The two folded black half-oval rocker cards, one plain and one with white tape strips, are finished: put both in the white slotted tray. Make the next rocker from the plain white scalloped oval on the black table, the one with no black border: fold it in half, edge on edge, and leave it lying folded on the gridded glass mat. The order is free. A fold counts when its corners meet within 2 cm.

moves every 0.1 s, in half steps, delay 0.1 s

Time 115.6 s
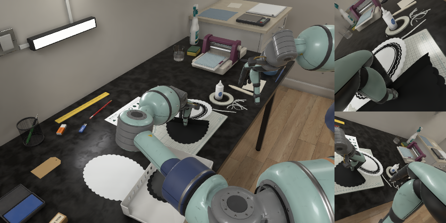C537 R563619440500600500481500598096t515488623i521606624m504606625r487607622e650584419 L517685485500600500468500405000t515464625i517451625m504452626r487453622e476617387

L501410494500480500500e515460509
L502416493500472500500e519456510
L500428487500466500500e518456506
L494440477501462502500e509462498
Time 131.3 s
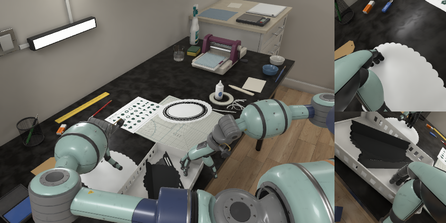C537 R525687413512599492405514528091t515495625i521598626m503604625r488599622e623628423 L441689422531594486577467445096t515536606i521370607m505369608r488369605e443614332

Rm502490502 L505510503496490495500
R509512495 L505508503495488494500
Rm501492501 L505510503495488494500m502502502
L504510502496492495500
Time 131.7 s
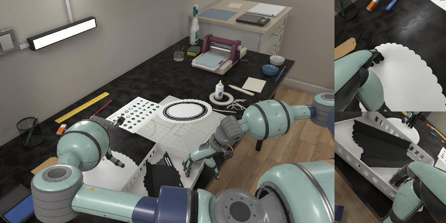C537 R527687412513599492405514527089t515495625i521598626m505599625r488599622e625628423 L442689424532594488581466452096t515536606i521370607m505369608r488369605e443614334

Rm500493501 Lm501502503
R505512496
hold
Rm499496501 Lm500502502
Rm499497501
hold
Rm499498502
Lm500502502
Rm499499502
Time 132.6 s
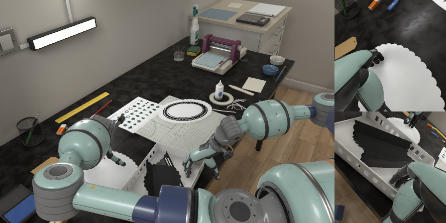C537 R527687411513599491405515527087t515495625i521598626m504596626r488599622e624628423 L442689424532594489582466454096t515536606i521370607m505369608r488369605e443614335

Rm499500501
hold
Rm500501501
L501512494
Rm500502501 L501512492498498494500
L496514485
L491514479496498495500
Rm500503501 L487514472496496495500m498503503
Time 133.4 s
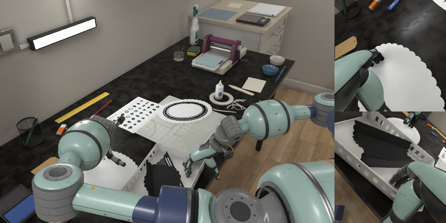C537 R527687411513599491405515527087t515495625i521598626m504596626r488599622e624628423 L442689424533594490582466454096t515536606i521370607m506369608r488369605e443614334

L485514466496494495500
Rm499504501 L482514466495494494500
Rm499504500 L482514468493494495500m495502503
L481516474493494495500
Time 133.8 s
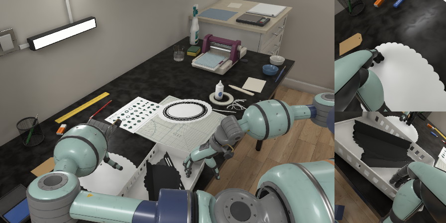C537 R527687411513599491405515527087t515495625i521598626m504597626r488599622e625628423 L440689420532594491583467455096t515536606i521370607m508370608r488369605e442615329

Rm499504500 L479516481495494494500m494502503
L474516488m493501502
L471518493m493499501
Rm500504501 L473518496m492495500
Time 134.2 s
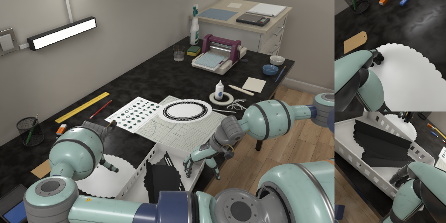C537 R527688411513599491405515527088t515495625i521598626m504598625r488599622e625628423 L436689417532594491584467457096t515536606i521370607m507375611r488369605e442615327

L479518497m492492498
L485518494m493489497
Lm494487496
Lm496486495
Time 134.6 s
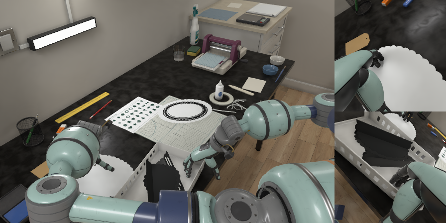C537 R527687411513599491405515527088t515495625i521598626m504599625r488599622e625628423 L433689418532594491584467457096t515536606i521370607m502378611r488369605e442615328

Lm497488496
Lm498491497
Lm499495499
Rm500503502 Lm501498500
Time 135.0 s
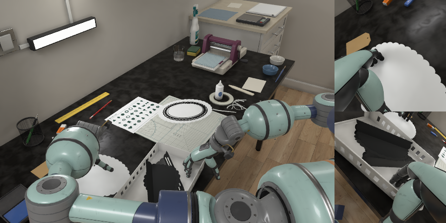C537 R527687411513599491405515527088t515495625i521598626m504599625r488599622e625628423 L432689418532594491585467458096t515536606i521370607m500365606r487369605e442615328

Lm502501502
R502510499 Lm503502502
R503502500494496492500m501503501 Lm503504503
R505498503491494492500 Lm503505504
R509498508m501502500 Lm503506505
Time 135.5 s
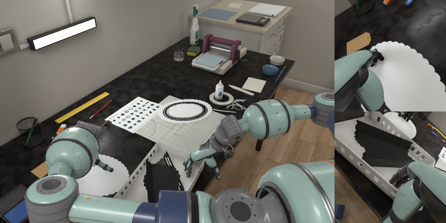C537 R527687411514599490405516526089t515495625i521598626m504599626r488599622e625627424 L432689418532594491585467458096t515536606i521370607m501364605r488369605e442615328

R515500511 Lm503506505
R516502513 Lm504507505
R513508510m499499500 Lm504508506
R508514506m499498500 Lm504508506
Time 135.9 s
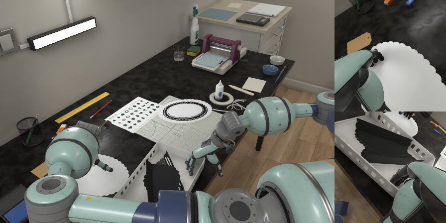C537 R530686414516598488405519524090t515495625i521598626m505602626r488599622e627627424 L432689418532594491585467459096t515536606i521370607m502365605r488369605e442615328

R504518502m499497500 Lm504509507
R506518501m498497500 Lm503510507
R506516501m498497500 Lm503510507
Lm503511507
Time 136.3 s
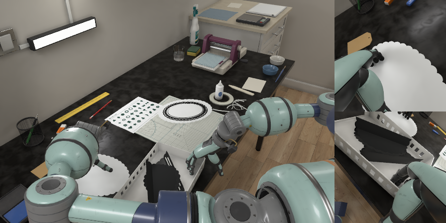C537 R530687414514598489404517524090t515495625i521598626m506601625r488599622e628628424 L431689418532594491585467459096t515536606i521370607m504366606r488369605e442615328

Rm497495501
R504516499 Lm502511506
R504520499m497495502
R504526499 Lm501510506
R506530501 Lm500510506
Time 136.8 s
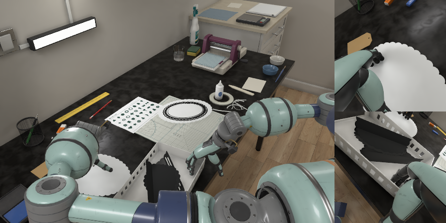C537 R530688415514598489404516524089t515495625i521598626m504599624r488599622e628628424 L431689418532594491585468459096t515536606i521370607m506369607r488369605e442615328

R507530499m498497503
hold
R510528500495502488500m498498504 Lm499508505
hold
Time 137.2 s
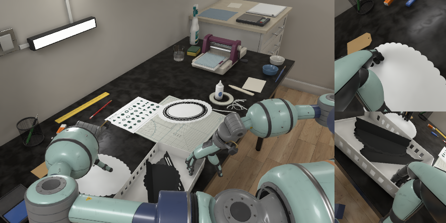C537 R530688415512599490404514524088t515495625i521598626m504597624r488599622e629629424 L431689418532594491585467458096t515536606i521370607m506371608r488369605e442615328

Rm498499504
R508524501494502487500t500497500i500503500m498502504r500502500 Lm499507505
R505512503493504482500t500494499i500506499m498507504r500506500 Lm498507505
R498504507493504482500t500493499i500507499m498510503r500507500
R484504518m497511502 Lm498507505
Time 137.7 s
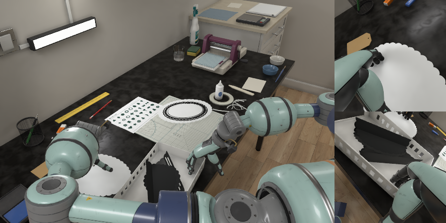C537 R530687415515598489405518524095t515491624i521603625m504598627r488603622e628628424 L432689418532594491585467458096t515536606i521370607m505371608r488369605e442615328

R472508529m497514499
R467514530i500501500m497514498r500501500 Lm499506505
R475520523m498514497 Lm499506505
R486530511m499514496
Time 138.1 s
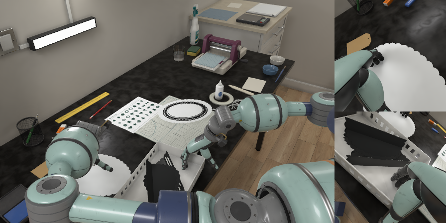C537 R524686420518598488405520524096t515488623i521606624m503601628r487607622e622626423 L432689418532594491585468458096t515536606i521370607m504370609r488369605e442615328

R495534504m499516496 Lm499506504
R501532502m499519496
Rm499521497
Rm498523497
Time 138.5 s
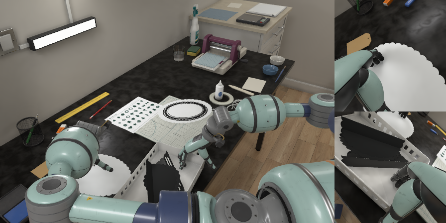C537 R523687421516598489405518525096t515488623i521606624m504598625r487607622e620627423 L432689418532594491585467458096t515536606i521370607m504370609r488369605e442615328

R501528502m498524496
Rm498526496 Lm498506504
Rm498526496
R502530499m499524496
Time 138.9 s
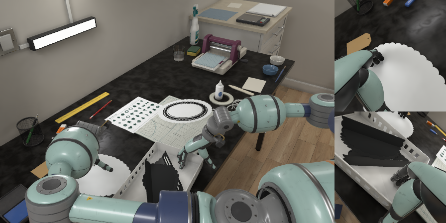C537 R523687421515598489405518525096t515488623i521606624m504604624r487607622e620627423 L432689418532594491585467458096t515536606i521370607m504370609r488369605e442615328

R502532499m499521496 Lm498506503
hold
Rm500512498
Rm500509499
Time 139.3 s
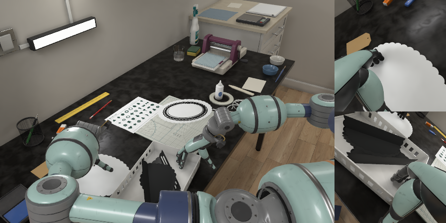C537 R523687421514598489405516525096t515488623i521606624m503615623r487607622e621628423 L432689418532594491584467458096t515536606i521370607m504369608r488369605e442615328

Rm501507500
Rm501505500
Rm501503501 L501516494495498494500
R503532497m501501502 L503518495495496494500
Rm501499502
Rm501497503 L508518494494494492500
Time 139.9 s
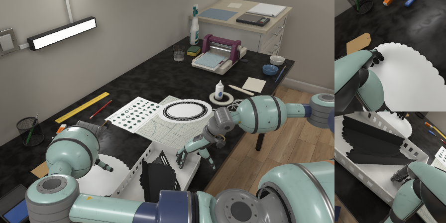C537 R523687421513599490405516525096t515488623i521606624m503616623r487607622e621628423 L432689418532594491585467458096t515536606i521370607m504369608r488369605e442615329

R505534496m501495503 L512518493
Rm501494503 L516516492495494491500
Rm501493503 L518516490494494489500m499510507
Rm501491504 L517516489m499513508
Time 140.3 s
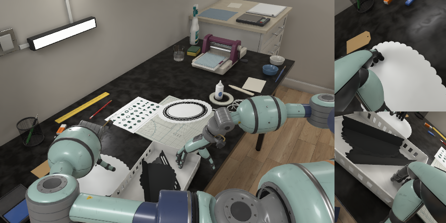C537 R522687421513599490404515525096t515488623i521606624m504614623r487607622e621628423 L434689418533594492586467461096t515536606i521370607m503365605r488369605e442615329

Rm501490504 L517518489494498489500
Rm501488504 Lm500514508
Rm501487505 Lm500515509
R506536495m501486505 Lm500516509
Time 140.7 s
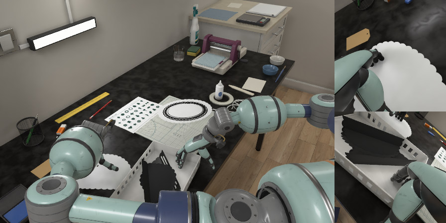C537 R522687422513599490404515525096t515488623i521606624m504614623r487607622e621628423 L436689417534594492586466463096t515536606i521370607m503365605r488369605e442615328

Rm501484505 Lm500516509
Rm501484505 Lm500516509
R511536494m501483504
Rm501482504 Lm500514508
Rm501481504
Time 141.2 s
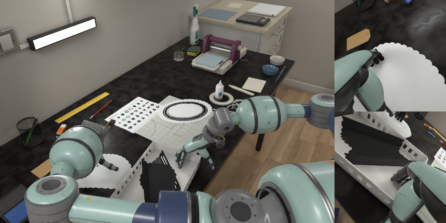C537 R522687422512599490404514525096t515488623i521606624m504612624r487607622e621628423 L436689418533594493586466463096t515536606i521370607m503370608r488369605e442615328

Rm501480505 L506520492m501514508
Rm501479505
Rm501478504
Rm502477504
Rm502476504 Lm500512507
Rm502475504
Rm501475504
Lm500511506
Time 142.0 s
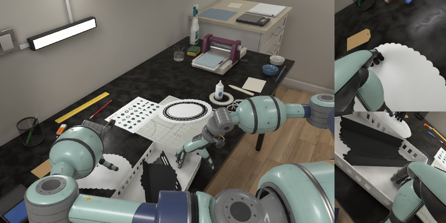C537 R522687422512599490404514525096t515488623i521606624m505607625r487607622e621628423 L436689417533594493587466463096t515536606i521370607m504371609r488369605e442615328

R512538495
hold
Rm500487504
R513536494m499491504 Lm500510506
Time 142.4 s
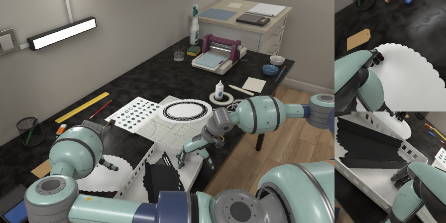C537 R521687422513599490404515525096t515488623i521606624m505596625r487607622e621628423 L436689417533594493586466463096t515536606i521370607m504371609r488369605e442615328

Rm499496504
Rm499500503
Rm499505503 Lm500509506
Rm499508503
Rm498511503
Rm498513502
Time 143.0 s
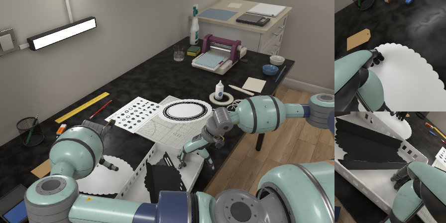C537 R522687421514598490404516525096t515488623i521606624m505592626r487607622e620628423 L436688417533594493586466463096t515536606i521370607m504370609r488369605e442615328

Rm498516501
Rm498518500 Lm500509505
R508536501m499520500
Rm499523499
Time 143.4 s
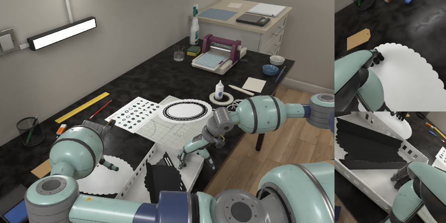C537 R522687421514598490404516525096t515488623i521606624m504594626r487607622e620628423 L436688417534594493586466463096t515536606i521370607m504370608r488369605e442615328

Rm499524498
Rm498526497
R504534499m498527497
Rm498528496
Rm498529495
Rm498530495
Rm498531494
Rm498530494
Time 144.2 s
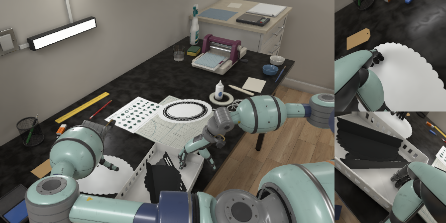C537 R523687421515598489405517525096t515488623i521606624m504598626r487607622e621628423 L437689417534594492586466463096t515536606i521370607m504369608r488369605e442615328

Rm498530493
Rm498527494
R503534500m499522495
Rm500514497
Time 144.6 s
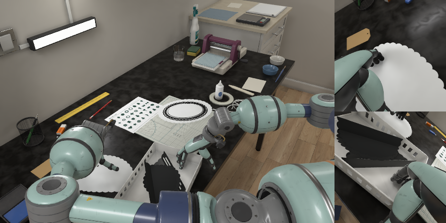C537 R523687421514598489405517525096t515488623i521606624m503614622r487607622e621628423 L437689417534594492586466463096t515536606i521370607m504369608r488369605e442615328

Rm500504500 Lm500510506
R503532497m501497502
Rm501493504
Rm501489506
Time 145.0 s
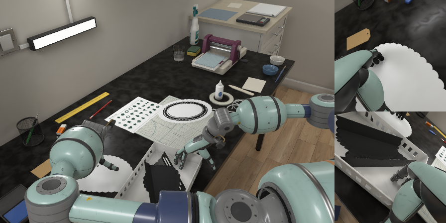C537 R523688421514599490405516525096t515488623i521605624m503628619r488606621e621628423 L436689417534594492586466463096t515536606i521370607m504370608r488369605e442615328

R505534496m501485507
Rm501481507r499501500
Ri500501500m502478508 Lm500509506
R506534498m502474508r499503500
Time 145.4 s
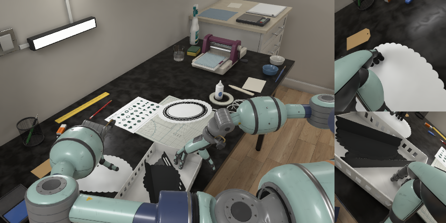C537 R522688421513599490404515525096t515488623i521605624m502627620r488605622e621628423 L436689417534594492586466463096t515536606i521370607m504370608r488369605e442615328

Rm502471508
R509536495m502467507r499503500
Rm502464507
Rm502461506
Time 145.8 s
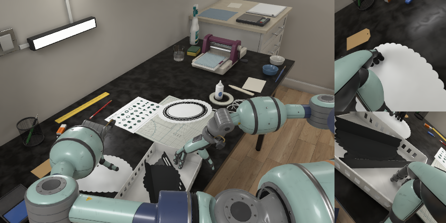C537 R522688422512599490404514525096t515488623i521605625m503624620r487607622e621628423 L436689417534594492586466463096t515536606i521370607m504370608r488369605e442615328

Rm502459505
R513538494m501460504r500499500
Rm501465503r501498500 Lm500508506
hold
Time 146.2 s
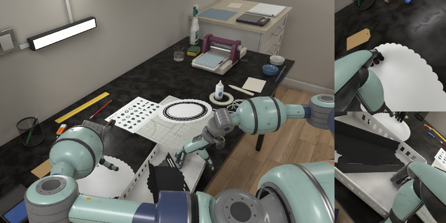C537 R521688421512599490404514525096t515488623i521605625m505602623r487608622e621629423 L436689417534594493586466463096t515536606i521370607m504370608r488369605e442615328

Rm500490503
Rm499503503r500495502
Rm499510503r500494502
Rm499515503r500493502
